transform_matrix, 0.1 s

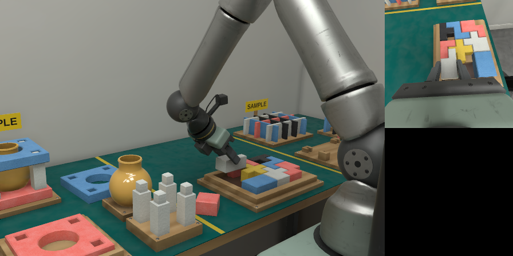R 467 -85 81, -1 -71 -71, -100 0 1, 39. Base. Camera -258 638 440, 75 -61 -27, -63 -78 2
matrix: 0.003 -1.000 -0.007 0.467 -0.708 0.002 -0.706 -0.085 0.706 0.007 -0.708 0.081; gripper: 0.039
base: 0.000 0.000 0.000

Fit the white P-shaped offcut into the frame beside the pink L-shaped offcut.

matrix: 0.004 -1.000 -0.006 0.467 -0.708 0.002 -0.706 -0.085 0.706 0.007 -0.708 0.067; gripper: 0.038
